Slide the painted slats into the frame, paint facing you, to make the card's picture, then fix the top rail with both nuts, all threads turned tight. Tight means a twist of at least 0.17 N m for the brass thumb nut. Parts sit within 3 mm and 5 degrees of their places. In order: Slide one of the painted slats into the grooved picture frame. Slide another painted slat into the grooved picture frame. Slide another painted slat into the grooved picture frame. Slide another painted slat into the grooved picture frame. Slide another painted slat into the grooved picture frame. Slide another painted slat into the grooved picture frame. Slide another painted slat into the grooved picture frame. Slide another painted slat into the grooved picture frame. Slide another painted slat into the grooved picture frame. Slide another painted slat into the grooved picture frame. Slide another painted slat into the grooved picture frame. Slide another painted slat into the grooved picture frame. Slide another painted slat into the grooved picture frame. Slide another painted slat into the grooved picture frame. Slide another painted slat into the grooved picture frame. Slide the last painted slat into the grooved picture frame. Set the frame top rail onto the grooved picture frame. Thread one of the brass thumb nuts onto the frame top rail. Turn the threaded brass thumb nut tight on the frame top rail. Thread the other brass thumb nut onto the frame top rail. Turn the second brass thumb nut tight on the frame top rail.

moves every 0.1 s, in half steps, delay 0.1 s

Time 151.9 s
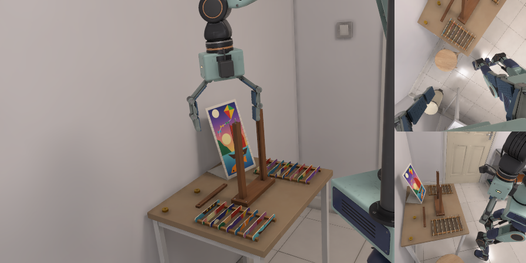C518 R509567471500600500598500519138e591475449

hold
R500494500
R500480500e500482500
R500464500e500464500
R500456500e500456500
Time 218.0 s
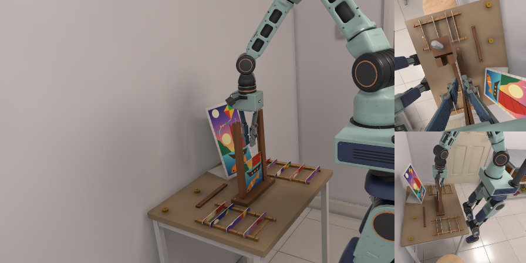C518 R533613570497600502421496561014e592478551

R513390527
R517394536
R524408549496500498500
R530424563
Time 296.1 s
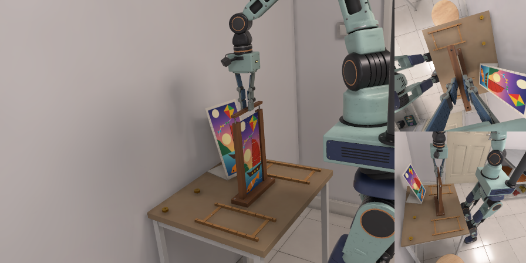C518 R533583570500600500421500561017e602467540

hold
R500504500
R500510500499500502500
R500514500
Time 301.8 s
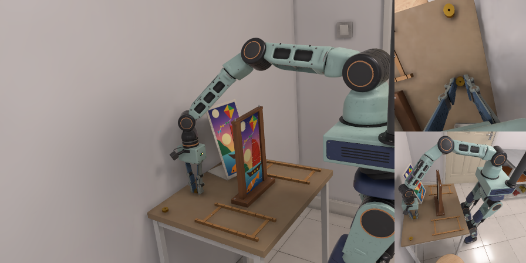C518 R478665583500600500421501561023e546540570

R500496500
R500474500
R502446501500498500500
R506422501500486500500
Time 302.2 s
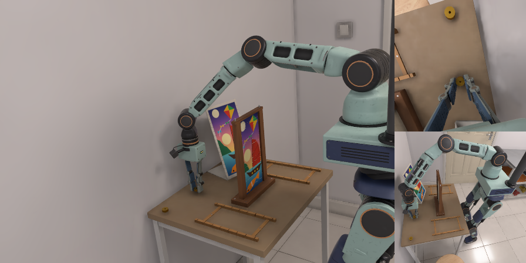C518 R478661583500600500421500561023e546538570

R515410501500474500500
R527404501500466500500
R539402503499462497500
R548402503499460497500e560428516
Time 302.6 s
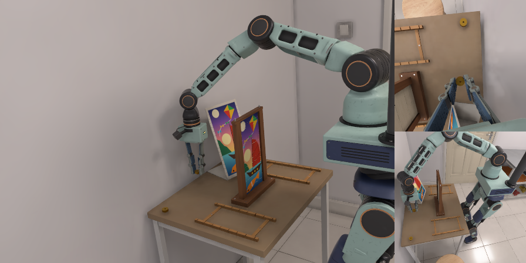C518 R484639583499600501409499541023e555518572

R553406503498462499500
R556410505498462499500
R561410505499460497500
R565412505499460497500
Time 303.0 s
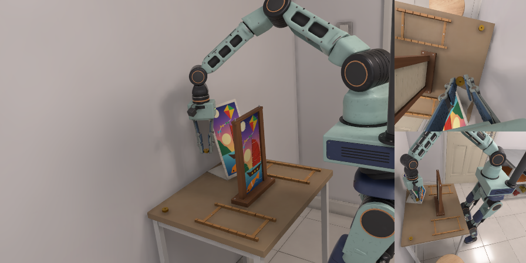C518 R496619584499600501401499512023e570503574

R568414504499462497500
R571418504497462496500
R570420505498462499500
R572422504498460499500
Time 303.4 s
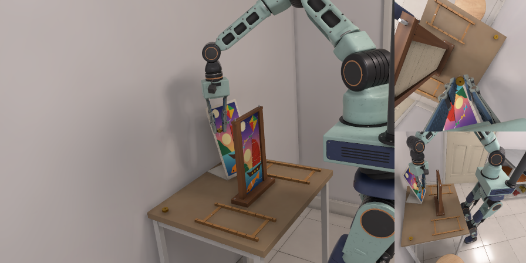C518 R509603585500600500401500487023e583492572

R577422505499460497500e583458481
R579426506499462497500e583462476
R582428507498462499500
R585434507496460498500
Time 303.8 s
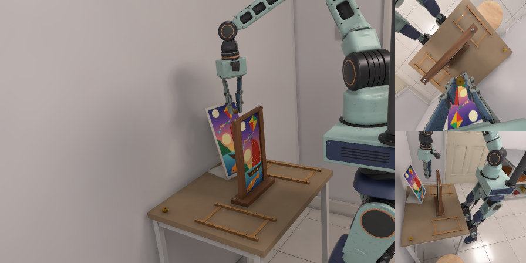C518 R528585586499600501410499456023e606479564

R588446506497462496500
R574470505499470497500
R559494504498476499500
R537518504498482499500
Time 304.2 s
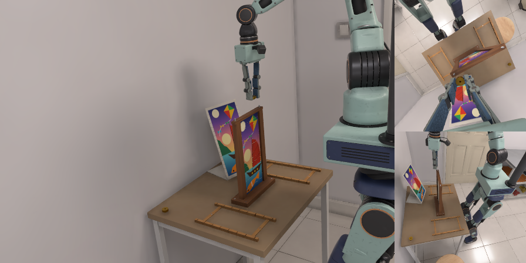C518 R544577587500600500423500436023e620475557

R519530503498486499500
R506522501498490499500
R500508500500496500500
R500500500
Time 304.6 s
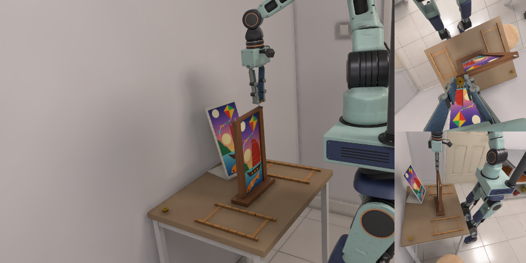C518 R546582587500600499428499430023e621476559

hold
R500500500
R500508500
R500514500
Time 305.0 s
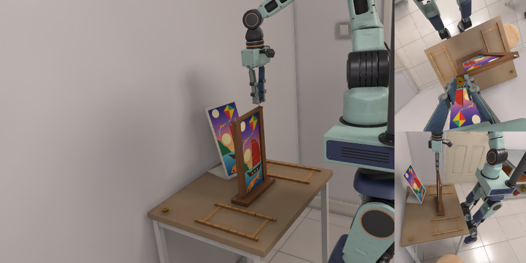C518 R546582587500600500428500431023e621476559

R500516500
R500512500500508500500
R500506500500546500500
R502502501500586500500
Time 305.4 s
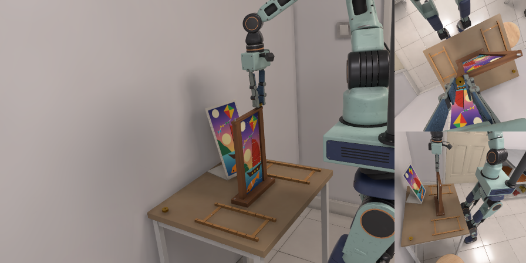C518 R546585587500600499419500442023e619476559

R502502501500606500500
R502500501500610500500
R502500501501610498500
R502500501501610498500
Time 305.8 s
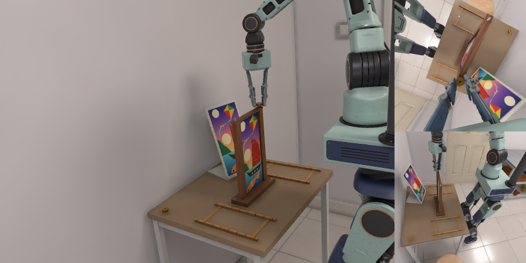C518 R546585587499600499400500507023e614472552

R502500501500610500500
R502500501500610500500
R500500500499610497500
R499500502499608497500e484496487
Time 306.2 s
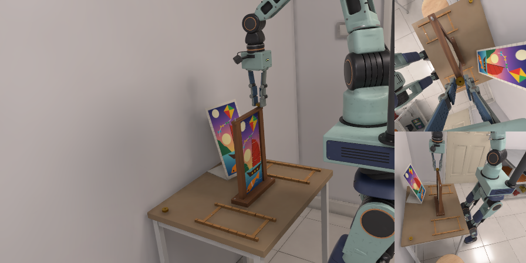C518 R546585587499600500438500578023e609468546

R501500503500610500500
R501500503500610500500
R501500503500610500500
R499500502500612500500
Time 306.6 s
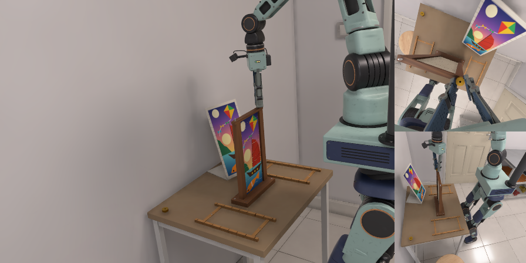C518 R546585587500600499515501599023e605468542

R499500502500610500500
R499498502500610500500
R501498503500608500500
R501498503500610500500
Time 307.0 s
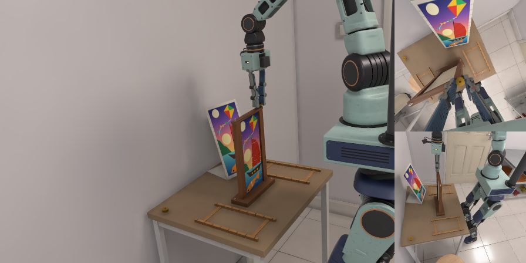C518 R546585587500600500588500547023e601467538

R501498503500608500500e495498497
R501498503500610500500
R501498503500610500500
R501498503500608500500
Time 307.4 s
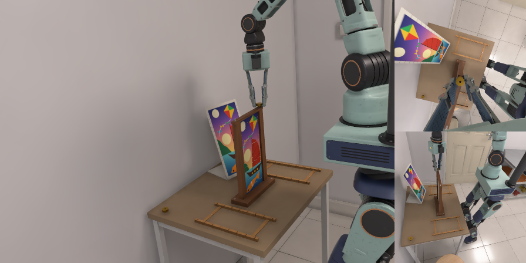C518 R546585587500600499597500477023e600466538

R501498503500610500500
R501498503500610500500
R501498503500610500500
R501498503500610500500
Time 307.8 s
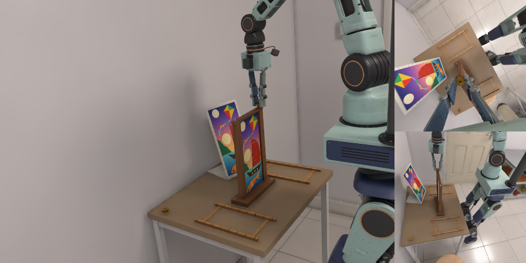C518 R546585587500600499541499409023e597466535

R501498503500610500500
R501498503500602500500
R501498503500564500500
R501498503500524500500
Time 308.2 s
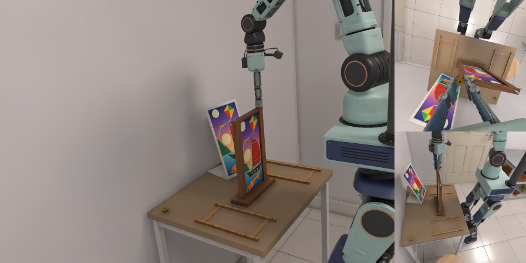C518 R546585587500600500476499403023e596466534

hold
hold
R499498502500498500510
R499498502500498500508
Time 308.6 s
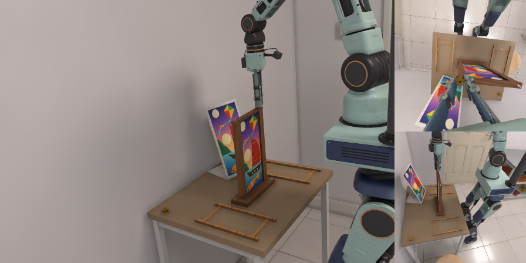C518 R546585587500600500472500404023e596466534

hold
R501500498
R501500498500492500500
R500500500500454500500e508502506
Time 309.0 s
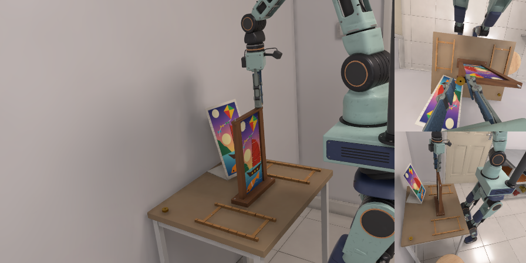C518 R546585587500600500473500404031e596466534

R500500500500414500500
R502500501500396500500
R500500500500392500500
R500500500500388500500
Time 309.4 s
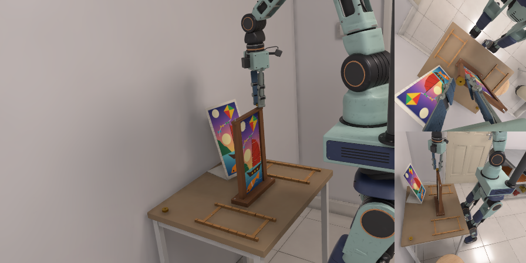C518 R546585587500600499544500410031e598466535

R500500500500388500500
R500500500500390500500
R500502500500390500500e512502511
R500500500500392500500
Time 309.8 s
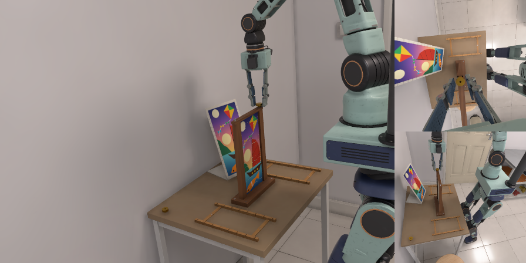C518 R546585587500600499593500463031e599466536

R500500500500392500500
R500500500500390500500
R500500500500390500500
R500500500500392500500e514502512
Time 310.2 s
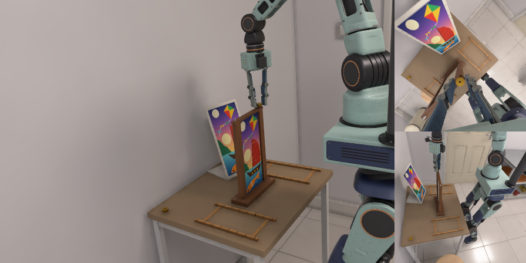C518 R546585587500600499591500542031e601467538

R500500500500390500500
R500500500500392500500
R500500500500390500500
R501500498500390500500
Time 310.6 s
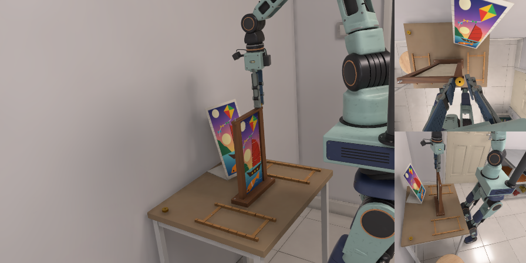C518 R546585587500600500531500595031e603467541

R500500500500390500500e517504518
R500500500500390500500
R499502502500390500500
R500502500500392500500
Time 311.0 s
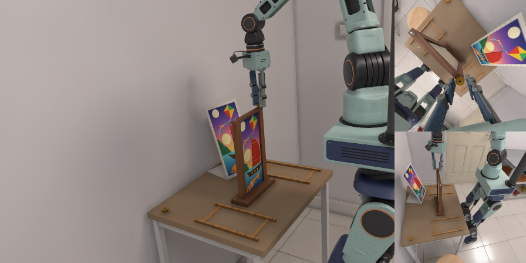C518 R546585587500600500443501582031e607468545

R500500500500390500500
R500500500500390500500e529512527
R500500500500390500500
R500500500500388500500
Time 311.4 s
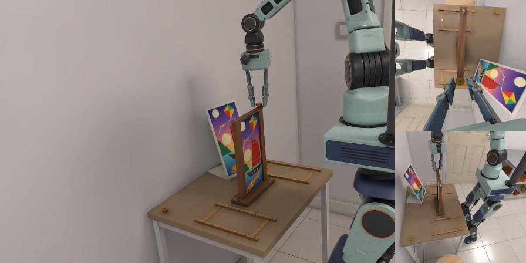C518 R546585587500600500403500524031e611470549

R500500500500390500500
R500500500500392500500
R500500500500398500500
R500500500500436500500
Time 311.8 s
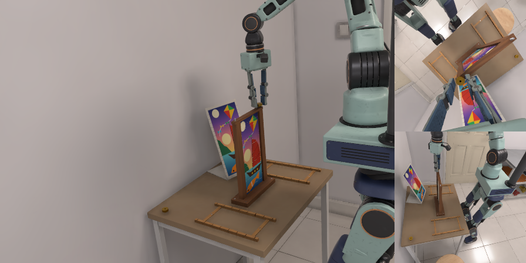C518 R546585587500600500416500445031e617474556

R500502500500478500500
hold
R500500500500500500469
hold
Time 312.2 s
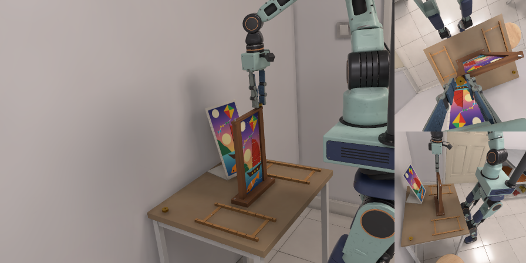C518 R546585587500600500428500430030e620476559

hold
R502500501500502500500
R502500501500510500500
R502500501500546500500
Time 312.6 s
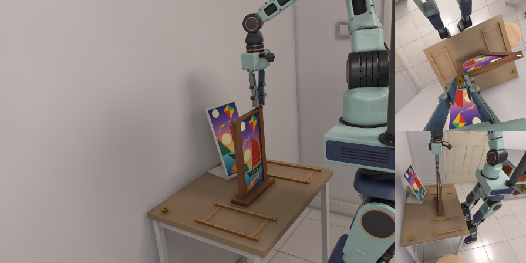C518 R546585587500600500427500431023e620476559

R502500501500586500500
R502500501500606500500
R502500501500610500500e473482470
R502500501500610500500
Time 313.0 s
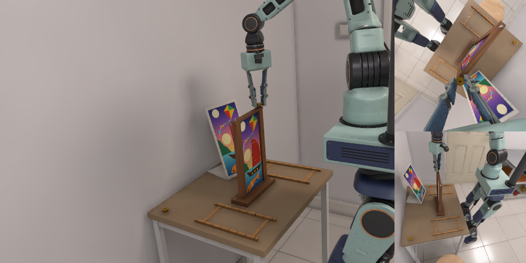C518 R546585587500600500401500487023e615472553

R500500500500610500500
R500500500500608500500
R500500500500610500500
R500500500500610500500
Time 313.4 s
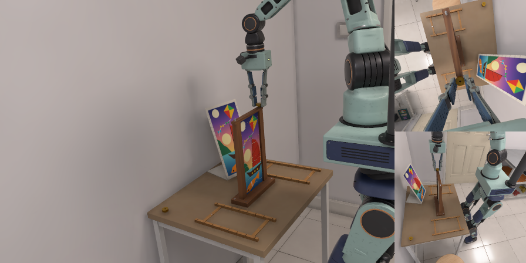C518 R546585587500600500430500572023e608469546

R500500500500610500500
R499500502500610500500
R499500502500610500500
R499500502500610500500
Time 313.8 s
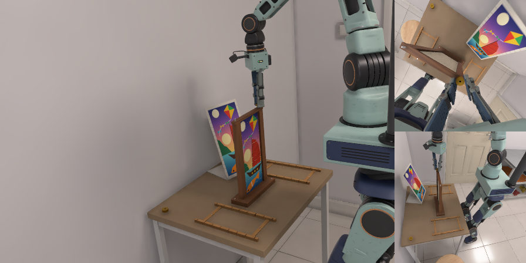C518 R546585587500600500504500600023e604467541

R499500502500612500500
R499500502500610500500e494498494
R499500502500608500500
R499500502499610502500
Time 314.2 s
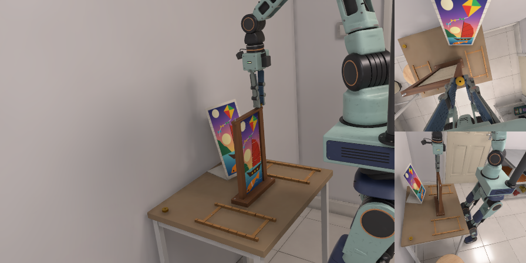C518 R546585587500600500577500564023e602467540

R499500502500610500500
R501498503500610500500
R501498503500612500500
R501498503500610500500
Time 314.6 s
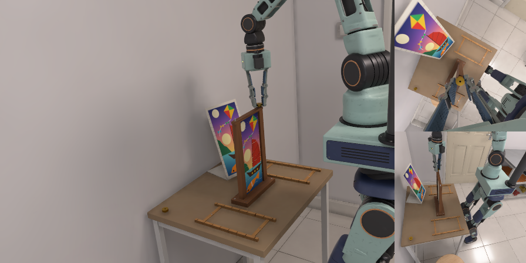C518 R546585587500600499600500497023e600466538

R501498503500608500500
R501498503500608500500
R501498503500610500500
R501498503500610500500
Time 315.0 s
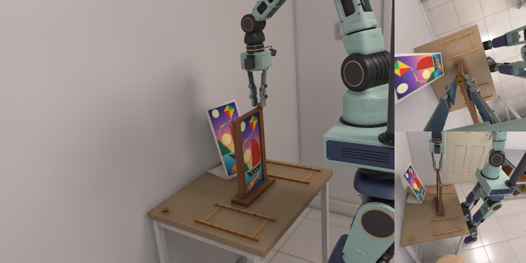C518 R546585587500600499566499425023e598466536

R501498503501608498500
R501498503501610498500e497500496
R502498501500602500500
R502498501500564500500
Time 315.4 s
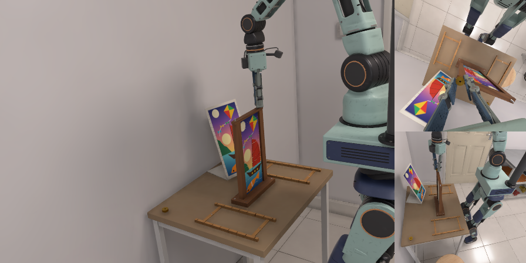C518 R546585587500600499491499400023e597466535

R502498501500524500500
hold
hold
R502498501500500500510
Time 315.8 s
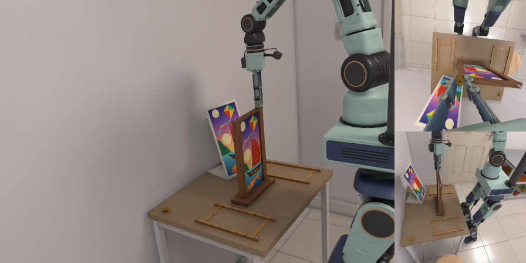C518 R546585587500600499472499404023e596466534

R502498501500500500508
hold
hold
R498502499500474500500
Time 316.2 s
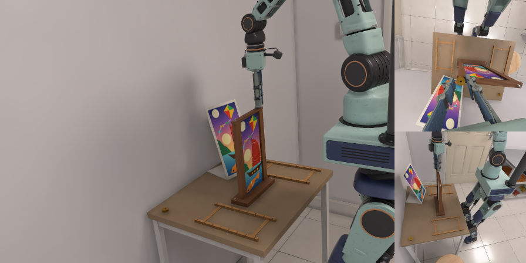C518 R546585587500600500472499404031e596466534

R500500500500430500500
R500500500500400500500
R500500500500392500500
R500500500500390500500
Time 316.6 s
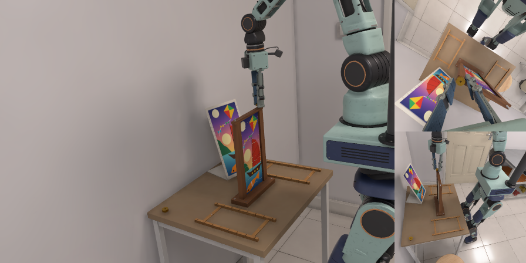C518 R546585587500600499525499403031e597466535

R500500500500390500500
R500500500500390500500
R500500500500390500500e512502511
R500500500500390500500
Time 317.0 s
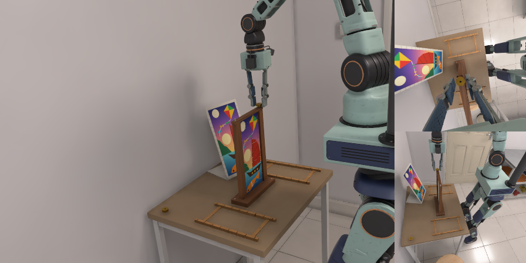C518 R546585587500600499588500453031e598466536

R502500501500390500500
R500500500500390500500
R500500500500390500500
R500500500500390500500
